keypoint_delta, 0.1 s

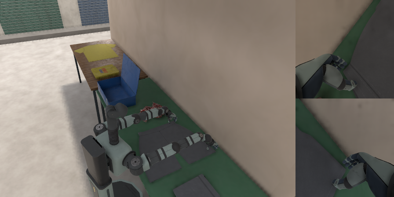R 555 1291 1053, 0 100 -1, 89 0 45, 52, tips 13 7 105, 18 72 106, 4 72 105, -10 73 102. L 262 1293 1374, -1 100 0, -89 -1 -45, 52, tips 13 -8 105, 17 -72 105, 4 -72 105, -10 -73 102. Base. Camera 1330, 1 59 80, 100 -2 0

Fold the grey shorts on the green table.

R500505500t500500500i500499499m500500500r500500500 L499505500496500498504500502t500500500i500500500m500500500r500500500 B500500500
